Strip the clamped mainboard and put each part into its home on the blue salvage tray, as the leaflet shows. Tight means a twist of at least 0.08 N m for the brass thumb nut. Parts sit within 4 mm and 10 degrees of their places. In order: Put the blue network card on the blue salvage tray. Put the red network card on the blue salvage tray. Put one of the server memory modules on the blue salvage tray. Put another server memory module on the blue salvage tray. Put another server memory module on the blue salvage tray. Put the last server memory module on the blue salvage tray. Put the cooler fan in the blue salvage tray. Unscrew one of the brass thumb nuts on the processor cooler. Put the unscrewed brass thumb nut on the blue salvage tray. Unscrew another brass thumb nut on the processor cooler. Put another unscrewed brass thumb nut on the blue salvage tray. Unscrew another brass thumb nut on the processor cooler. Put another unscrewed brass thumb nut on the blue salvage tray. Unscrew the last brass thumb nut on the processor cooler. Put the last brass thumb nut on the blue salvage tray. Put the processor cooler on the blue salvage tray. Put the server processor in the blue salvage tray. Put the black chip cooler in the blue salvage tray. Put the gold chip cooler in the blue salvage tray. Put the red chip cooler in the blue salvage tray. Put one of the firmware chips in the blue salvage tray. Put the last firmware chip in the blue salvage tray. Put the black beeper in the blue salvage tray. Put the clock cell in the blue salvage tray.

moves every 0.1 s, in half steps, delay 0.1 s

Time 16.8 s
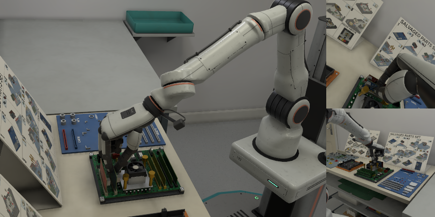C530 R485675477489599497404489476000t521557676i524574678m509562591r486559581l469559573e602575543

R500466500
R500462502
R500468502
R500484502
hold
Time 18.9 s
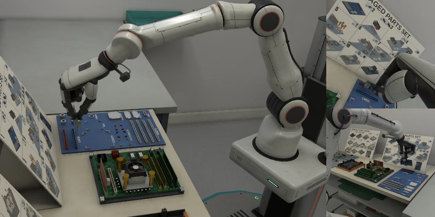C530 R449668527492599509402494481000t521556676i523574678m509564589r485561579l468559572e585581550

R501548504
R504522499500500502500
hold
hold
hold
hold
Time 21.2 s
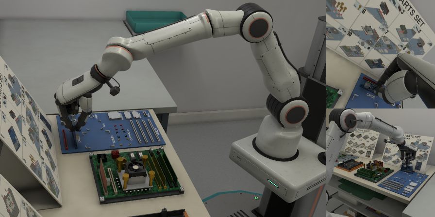C530 R448679527500599513401502485000t521556676i523574678m509564589r485561579l468559572e578585548

hold
hold
R503502504494500499500
R501506506489500498500
R500506508487500497500
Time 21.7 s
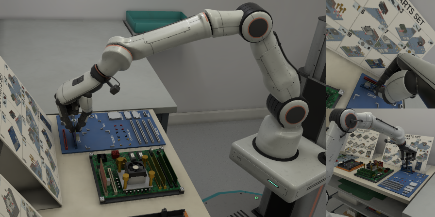C530 R448679527501600509401503484000t521556676i523574678m509564589r485561579l468559572e578585549

R500504508489500496500
R499502506493500497500
hold
hold
hold
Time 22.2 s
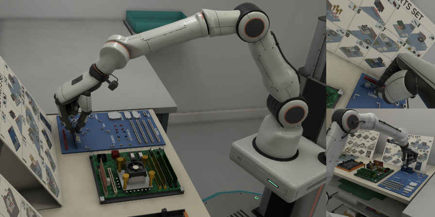C530 R448681528504600503401504484000t521556676i523574678m509564589r485561579l468559572e576586551

Rt502508498i501493498
Rt500499500i500499500
Ri500501500
Rt500498500i500501500
Ri500502500
Rt501498500i500503500
Rt500498499i499504499
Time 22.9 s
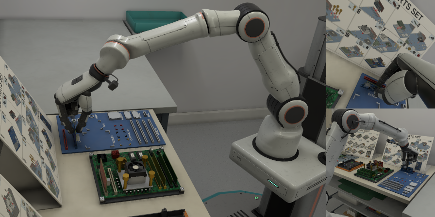C530 R448681528504600503401504484000t521553677i523576678m509564589r485561579l468559572e576586551

Rt500498500i499503500
Rt500499500i499503500m500498507r500498506l501498505
Rt500501500m500499506r500498505
Rt500501500i500502500m500498511r500497510l501497508
Rm500500506r500500506l501499505
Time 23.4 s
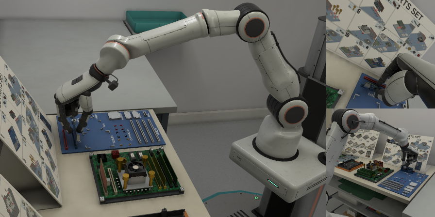C530 R448681528504600503401504484000t521551676i523580678m509563594r485559583l469557576e576586551

Rm500501506r500500505l501500504
Rm500500503r500500503l501500502
Rm500500503r500500503l501500502
R502484500m500500503l500500502
R502460500m500500503r500499502l500500502
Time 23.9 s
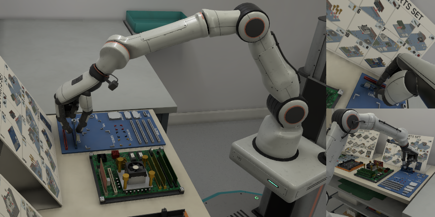C530 R448681528504600503401504484000t521552676i523581678m509562602r486558591l469556582e576586551

R502454502
R502474502r500499501l501499501
Rr500500501
hold
hold
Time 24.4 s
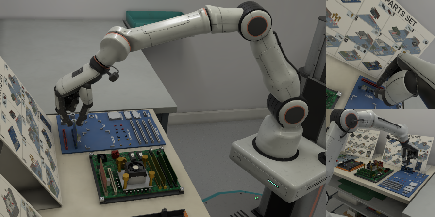C530 R448674528504600503401504484000t521552676i523581678m509562605r486557593l470555584e578585551

R519482474498498502500t500501500r500500499
R537470443499498504500m500500499l501500499
R553474413500496508500i500499500m500499500l501500500
R564490397498496509500m500500499l500500499
R571498389496494509500m500500501r500500501l500500501
